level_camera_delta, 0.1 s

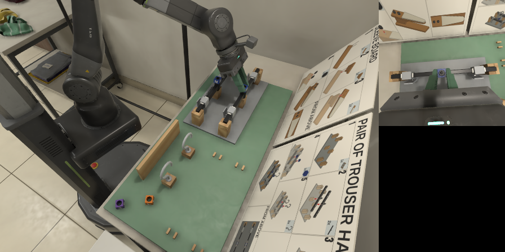R 159 518 581, 43 87 -25, -51 0 -86, 20. Base. Camera 630, -4 78 62, 100 5 0

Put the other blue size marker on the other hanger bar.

R500501499500500500515 B500500500
